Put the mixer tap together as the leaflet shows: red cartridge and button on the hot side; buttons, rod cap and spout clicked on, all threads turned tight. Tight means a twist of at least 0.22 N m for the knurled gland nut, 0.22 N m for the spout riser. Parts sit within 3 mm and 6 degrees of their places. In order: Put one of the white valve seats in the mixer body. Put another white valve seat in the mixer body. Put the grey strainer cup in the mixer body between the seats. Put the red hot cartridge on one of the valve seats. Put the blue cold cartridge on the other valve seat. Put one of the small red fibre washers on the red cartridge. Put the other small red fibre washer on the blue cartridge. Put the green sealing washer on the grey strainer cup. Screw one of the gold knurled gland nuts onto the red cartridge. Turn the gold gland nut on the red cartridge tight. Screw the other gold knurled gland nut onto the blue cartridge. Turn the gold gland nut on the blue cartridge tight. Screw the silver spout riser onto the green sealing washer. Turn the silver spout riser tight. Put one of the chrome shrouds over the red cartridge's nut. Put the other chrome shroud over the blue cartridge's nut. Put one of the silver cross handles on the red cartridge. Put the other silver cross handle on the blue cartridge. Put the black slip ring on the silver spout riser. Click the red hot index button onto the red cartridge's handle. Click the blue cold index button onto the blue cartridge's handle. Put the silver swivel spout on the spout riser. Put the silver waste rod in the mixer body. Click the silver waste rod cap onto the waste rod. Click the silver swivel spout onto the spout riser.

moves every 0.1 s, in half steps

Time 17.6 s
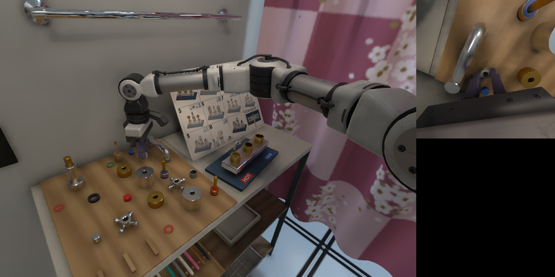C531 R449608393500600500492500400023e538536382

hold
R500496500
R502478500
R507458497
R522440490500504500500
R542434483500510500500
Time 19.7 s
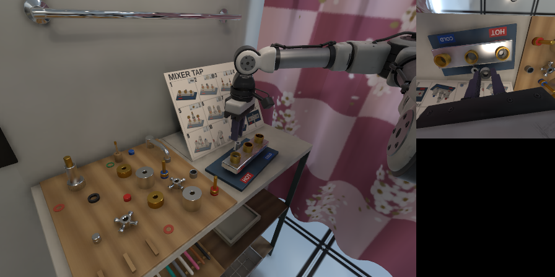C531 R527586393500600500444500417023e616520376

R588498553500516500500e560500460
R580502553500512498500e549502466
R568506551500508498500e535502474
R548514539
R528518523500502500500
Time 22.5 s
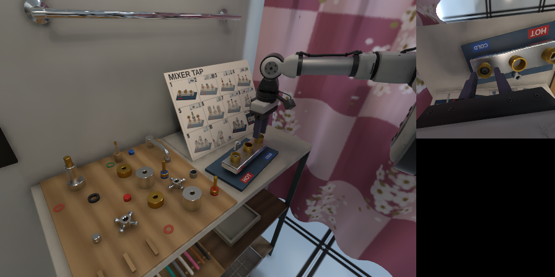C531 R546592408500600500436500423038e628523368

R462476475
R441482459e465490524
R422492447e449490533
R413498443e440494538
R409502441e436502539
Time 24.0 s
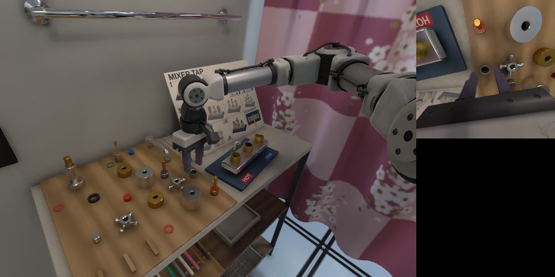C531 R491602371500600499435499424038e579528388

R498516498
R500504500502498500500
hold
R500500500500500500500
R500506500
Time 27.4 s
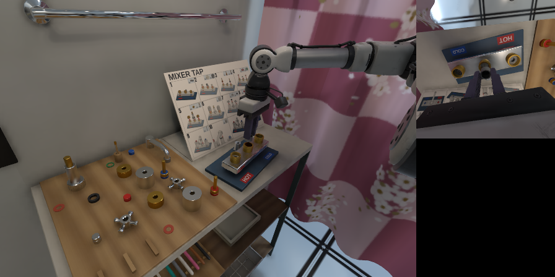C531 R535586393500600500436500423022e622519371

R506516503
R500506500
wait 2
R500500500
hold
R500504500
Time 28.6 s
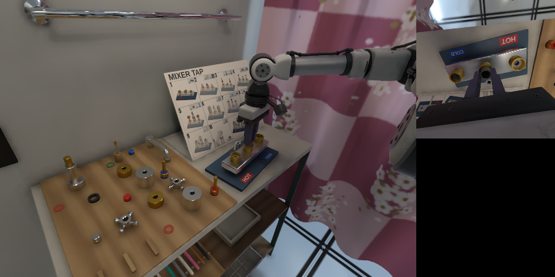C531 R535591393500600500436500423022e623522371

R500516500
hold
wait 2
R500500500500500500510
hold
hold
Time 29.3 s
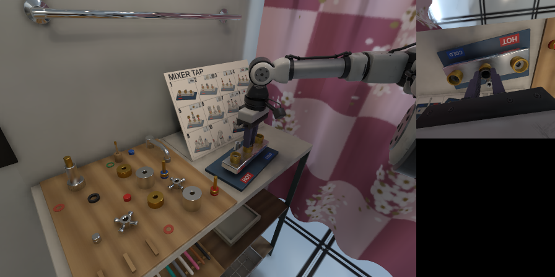C531 R535593393500600500436500423022e623523371

hold
hold
hold
R497492495
R488478486
R474474467e484480509
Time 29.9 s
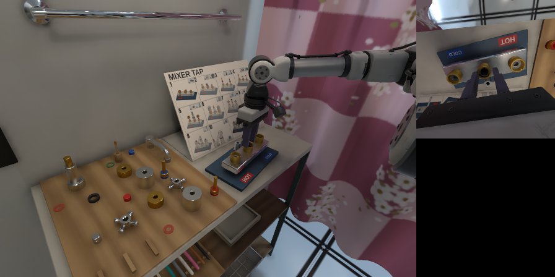C531 R535592392500600500436500423032e622522372

R460482444e472486517
R446490427e459490525
R440496418e446494531
R438498415e437498533
R438500415e429502534
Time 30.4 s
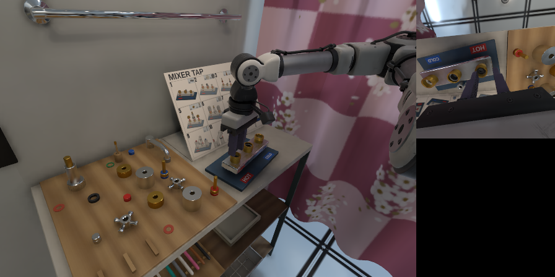C531 R520588373501600500436500423032e610520379

R440502420e427500531
R445506425
R456512441
R470522462
R486522479
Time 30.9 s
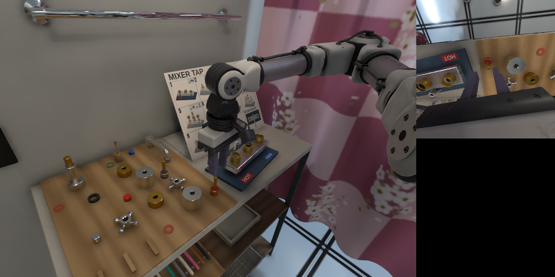C531 R508590356501600500436500423032e593521385

hold
hold
hold
hold
R500518500500500500491
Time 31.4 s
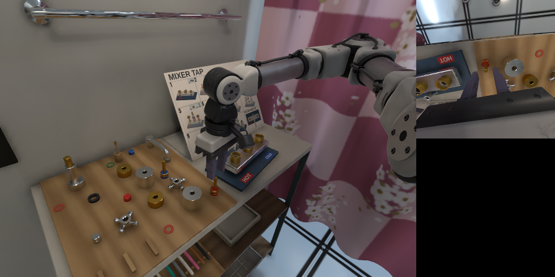C531 R507592355500600499436500423032e592522386

R500536498
R500542498
R500536500
R500522500
hold
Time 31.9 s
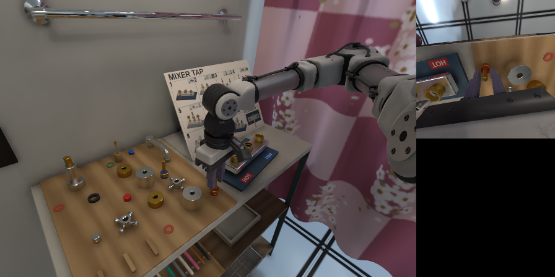C531 R507601354500600499436500423023e591527386

hold
hold
hold
hold
R500500500500500500476
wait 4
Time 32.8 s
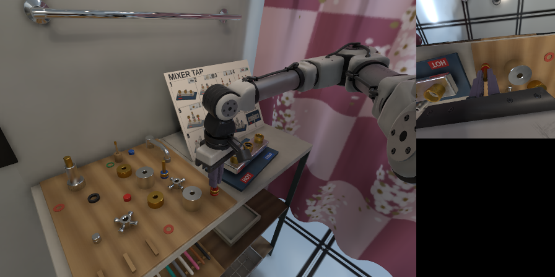C531 R507601354500600499436500423009e591527386

hold
R502488502
R503468505e507478497
R509450516e521464494
R522438533
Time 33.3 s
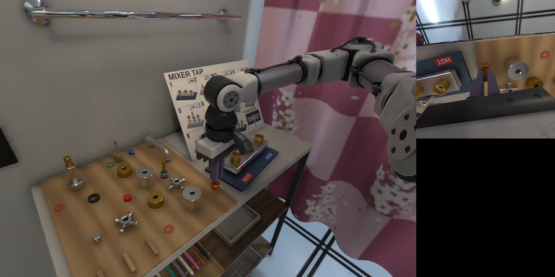C531 R508595356500600500436500423008e593523385

R535436553
R547444568
R550456572
R548466570e558486472
R538480558e545488478
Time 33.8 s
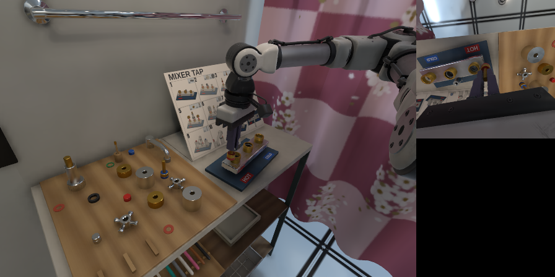C531 R520582373500600499436500423008e610517378

R527498542e529494485
R514508523e511502494
R504508509
hold
hold
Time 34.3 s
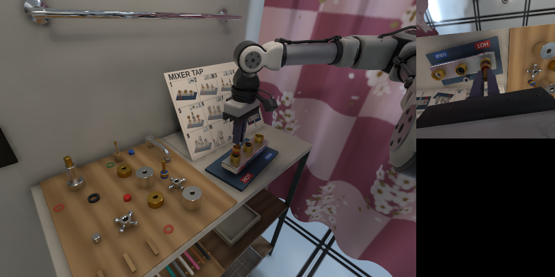C531 R523582379500600500436500423008e614517376

hold
R500506500
R500512500
R500516498
R500514498
R500516500
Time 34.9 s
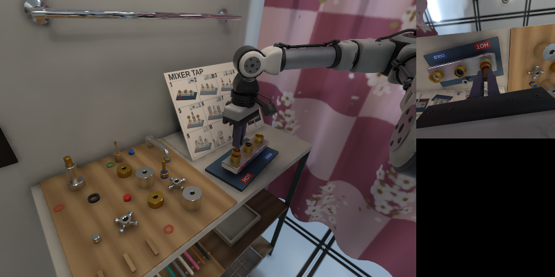C531 R523585378500600500436500423008e614519377

R500516500
R500510500
hold
hold
R500500500500500500515
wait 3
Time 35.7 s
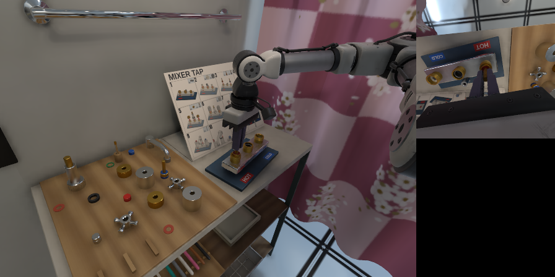C531 R523587378500600500436500423008e614520377

hold
hold
R500488500
R500466500
R482458497
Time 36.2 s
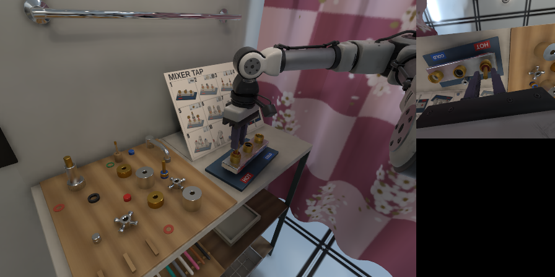C531 R523584378500600500436500423023e614519377

R452464493e454478520
R423484490e423482533
R405504487
R397518483
R395522483
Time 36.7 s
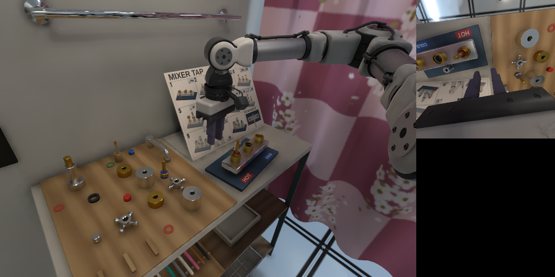C531 R503581375500600500436500423023e593517385

R395524483e392510521
R395524483
R401526484
R409528485
R429530489e427514497
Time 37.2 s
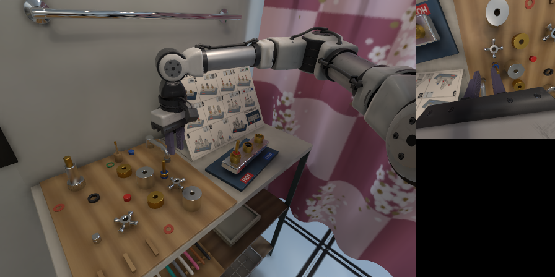C531 R476588371501600499436500423023e565521388

R454532494
R476524498
R492512499
hold
hold
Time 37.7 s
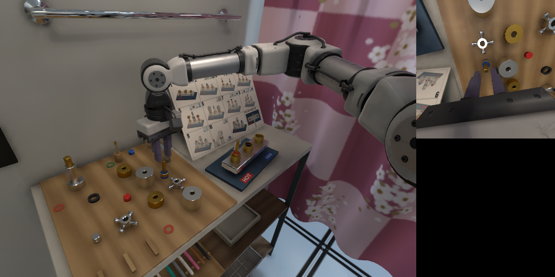C531 R470593370500600499436500423023e558524388

hold
R500518498
R498534498
R498540498
R500534498
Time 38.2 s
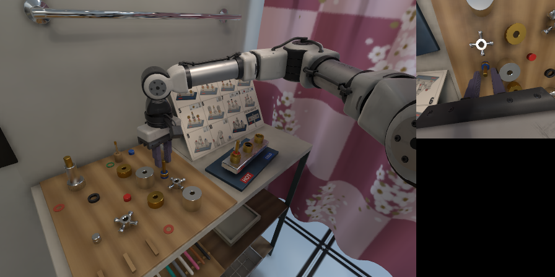C531 R470598370500600499436500423023e558527388

R502520500
R500508500
hold
hold
R500500500500500500476
hold
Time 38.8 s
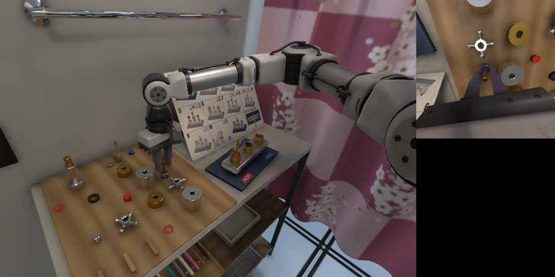C531 R470601369500600500436500423023e558528388

hold
hold
hold
hold
R500496500
R502478500
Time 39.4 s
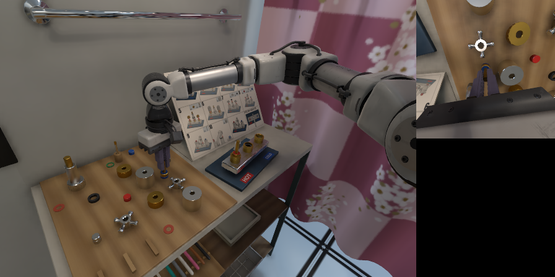C531 R470600369500600499436500423008e558528388

R508454503e510468500
R522436512
R541428522
R563438532
R582456540e587474500
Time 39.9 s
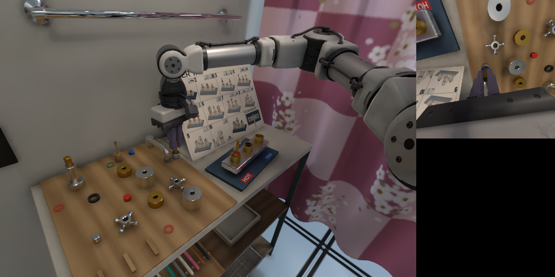C531 R478586374500600500436500423008e568520388

R592474543e596480495
R595484546e599488490
R597492546e601496484
R597492548e595496479
R595492548e592498474
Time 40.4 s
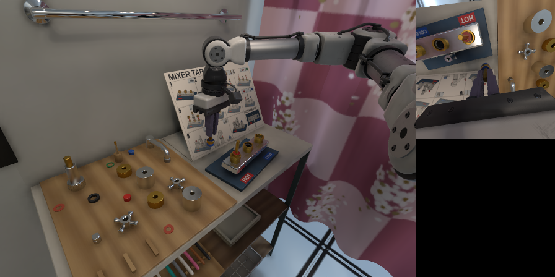C531 R504581386500600500436500423008e594517384

R595492546e587498469
R595494546e586500465
R595494546e580498462
R595494546e577500459
R595494546e566500459
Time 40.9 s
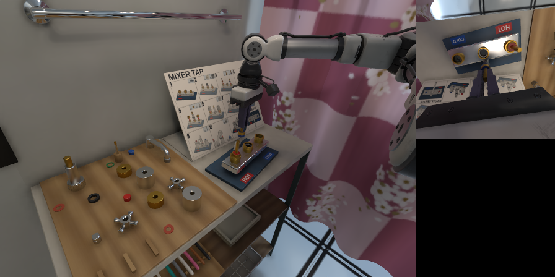C531 R532579400500600500436500423008e617517375

R590498543e560502460
R580502539e547504466
R558512529e533508476
R534518516e519512487
R513516506500500500500e507508495
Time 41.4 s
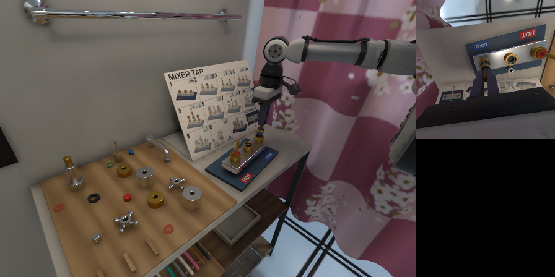C531 R547582407500600500436500423008e628519367

R504508503
hold
hold
R500500500
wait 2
R500504502
R499510504
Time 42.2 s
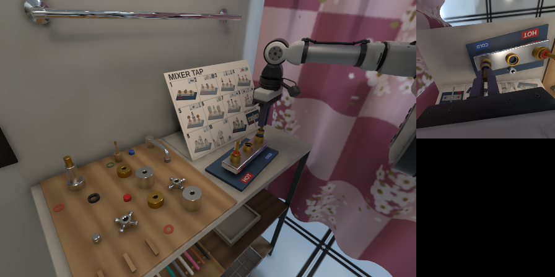C531 R548583408500600500436500423008e629520367

R500514502
R498514500
R498514500
R500516500
hold
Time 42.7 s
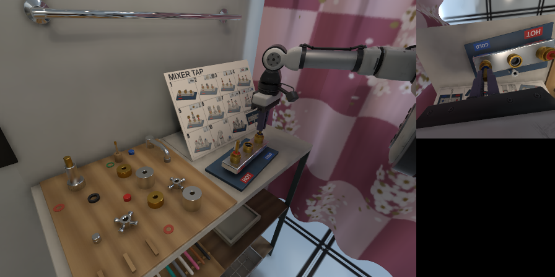C531 R547587408500600500436500423008e628522367

R500504500
R500500500
hold
R500500500500500500529
hold
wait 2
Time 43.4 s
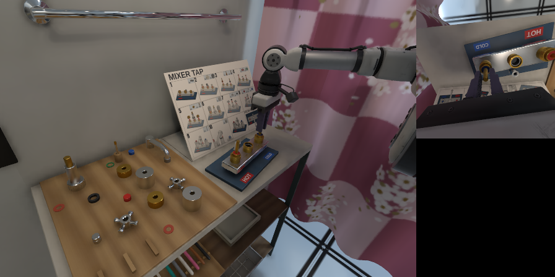C531 R547587408500600500436500423025e628522367

hold
hold
R500496500
R500480500
R498460498
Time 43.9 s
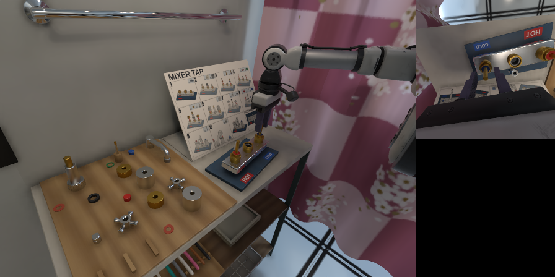C531 R547585408500600500436500423037e628522367

R491446480e499466496
R481446458
R470468433
R458492417
R452508410e481490513
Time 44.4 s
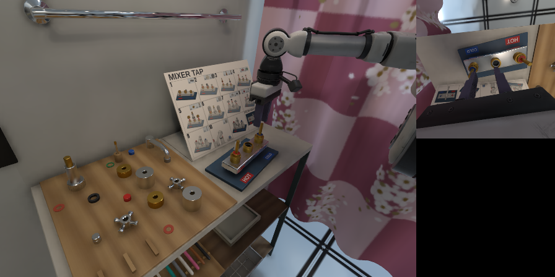C531 R543576397500600500436500423037e628516367

R447514411
R447514413
R445514413
R443516414e445496535
R440516418
